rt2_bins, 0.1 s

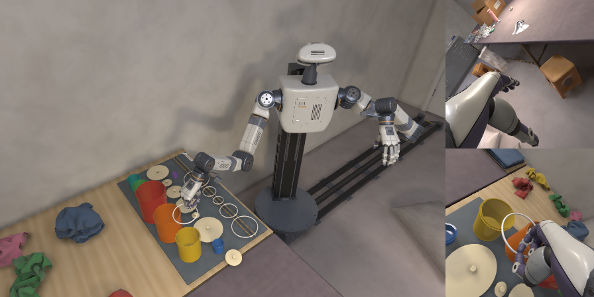R 555 -609 178, -2 3 -100, 67 -74 -3, 0, tips 17 38 107, 19 52 108, 6 45 63, -10 42 57, -22 41 52. L 440 250 342, 0 0 -100, -100 0 0, 96, tips 15 12 123, 21 -106 124, 4 -106 125, -13 -107 122, -28 -104 102. Base. Camera 1499 -494 1253, -78 2 -62, 4 100 -2

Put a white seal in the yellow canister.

0 143 129 123 129 128 130 255 128 128 128 128 128 128 128 128 128 128 128 128 128 128 128 128 128 128 128 128 128 0 128 128 128 128 128 128 128 128 128 128 128 128 128 128 128 128 128 128
